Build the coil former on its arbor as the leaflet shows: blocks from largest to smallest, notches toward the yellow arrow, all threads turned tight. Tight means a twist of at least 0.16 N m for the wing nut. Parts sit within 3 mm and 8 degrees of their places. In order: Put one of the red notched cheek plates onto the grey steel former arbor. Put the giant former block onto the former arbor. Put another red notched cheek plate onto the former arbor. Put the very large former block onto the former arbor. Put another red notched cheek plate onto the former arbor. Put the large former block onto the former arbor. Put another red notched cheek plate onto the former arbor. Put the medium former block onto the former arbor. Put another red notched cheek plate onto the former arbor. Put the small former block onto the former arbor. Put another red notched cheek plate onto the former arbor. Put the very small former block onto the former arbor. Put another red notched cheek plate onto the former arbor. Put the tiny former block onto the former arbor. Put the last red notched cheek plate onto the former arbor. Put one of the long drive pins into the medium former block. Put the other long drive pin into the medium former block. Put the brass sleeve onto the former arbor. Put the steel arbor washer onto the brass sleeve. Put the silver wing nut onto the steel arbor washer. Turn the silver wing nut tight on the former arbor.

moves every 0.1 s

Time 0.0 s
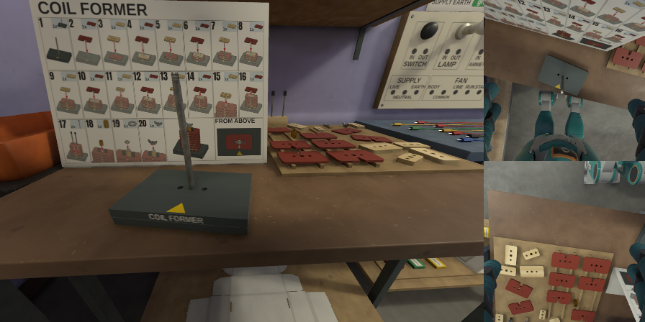C524 R568463296501600500403501476126t500425646i512574647m488574647e629440272 L480453312500600500597500525126t500575645i512426647m488426647e420411272 E486524

hold
B500499500
B499496502
B499491504
B498486505
B497482506
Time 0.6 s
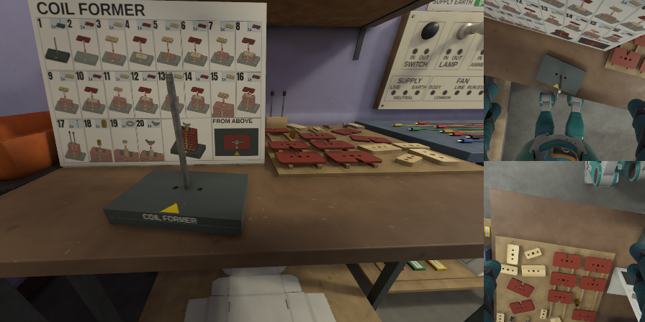C524 R568463296501600500403501476126t500425646i512574647m488574647e630440272 L480453312501600500597499525126t500575645i512426647m488426647e421411272 E486524

B497478508
B497474509
B496471510
B496469512
B495467513
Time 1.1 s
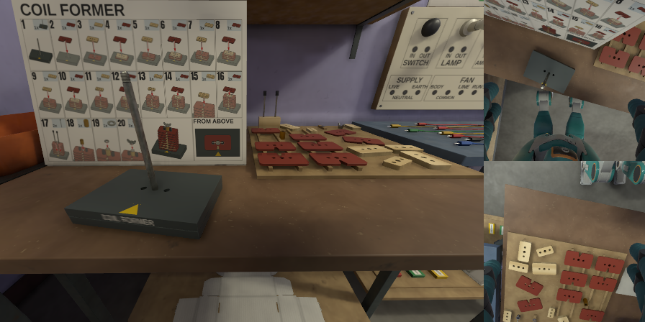C525 R569465296501600500403501476126t500425646i512574647m488574647e629442271 L481455312500600500597500524126t500575645i512426647m488426647e420413272 E486524

B495465513
B495463513
B495462514
B495462514
B495463514
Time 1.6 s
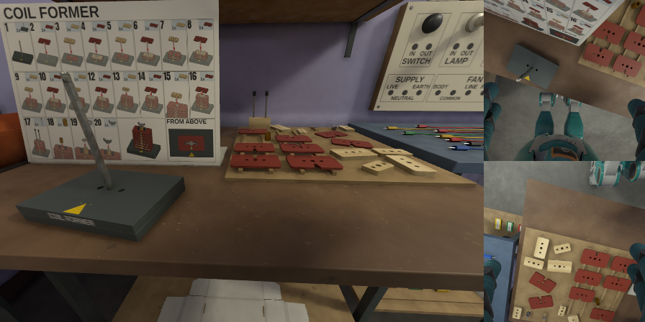C525 R570465296501600500403501475126t500425646i512574647m488574647e630442272 L482454312500600500597500526126t500575645i512426647m488426647e421412271 E486524

B495464513
B495465513
B496467512
B496469511
B496472510
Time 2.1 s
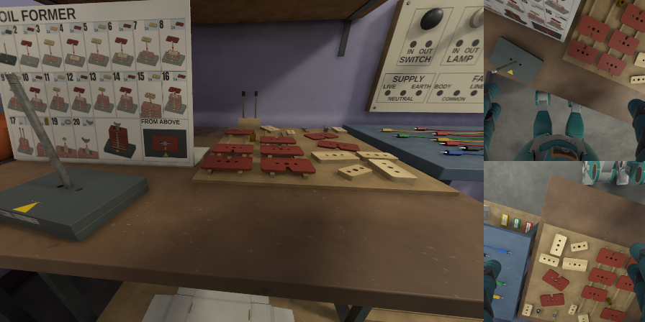C524 R570465300501600500403501474126t500425646i512574647m488574647e630442276 L482455315500600500596500526126t500575645i512426647m488426647e421412273 E486524

B497475509
B497479508
B497483506
B498488505
B499492503
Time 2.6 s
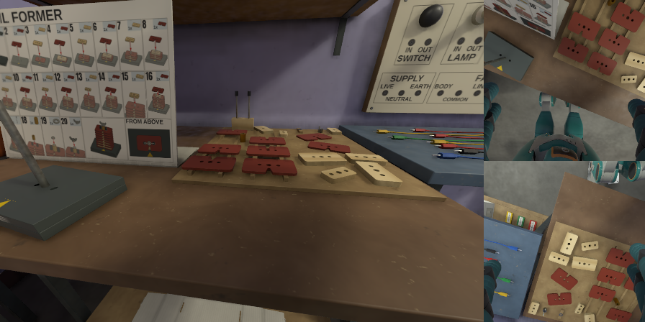C524 R568463297501600500403501477126t500425646i512574647m488574647e628440272 L480453314500600500597500524126t500575645i512426647m488426647e419411275 E486524

hold
hold
hold
hold
hold
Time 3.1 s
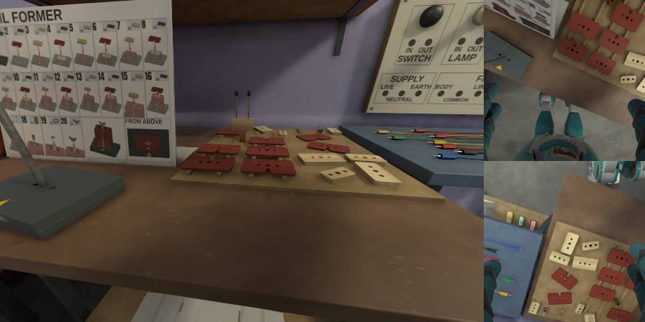C525 R567465295501600500403501475126t500425646i512574647m488574647e628442271 L479455310500600500597500526126t500575645i512426647m488426647e419413269 E486524

E500499
E508486
E522462
E537438
E542428
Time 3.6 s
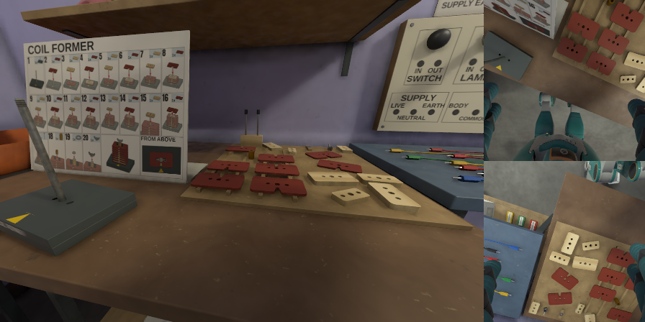C520 R570466291501600500402501481126t500425646i512574647m488574647e629443263 L483456312500600500598500519126t500575645i512426647m488426647e420413275 E490517

E534442
hold
hold
hold
hold
